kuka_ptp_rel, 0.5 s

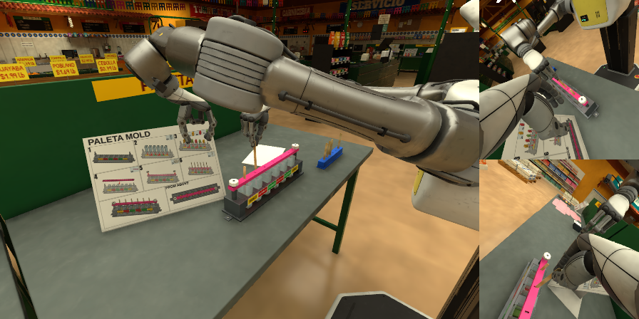R joints 82 27 -57 102 83 -63 7, 578 164 1030, 0 9 -100, 12 99 9, 0, tips 17 43 133, 18 57 135, 7 48 68, -11 46 60. L joints 100 70 -89 73 146 -90 -83, 641 345 1086, 0 0 -100, 29 96 0, 41, tips 14 -22 134, 25 -79 136, 7 -80 135, -11 -43 71. Torso joints 660. Base. Camera 122 742 1328, 60 -67 -44, -75 -67 -1

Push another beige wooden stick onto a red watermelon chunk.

R: PTP_REL {A1 -0.23, A2 -0.66, A3 -0.57, A4 -0.26, A5 -1.08, A6 0.38, A7 0.83}
L: GRIP(41.1)
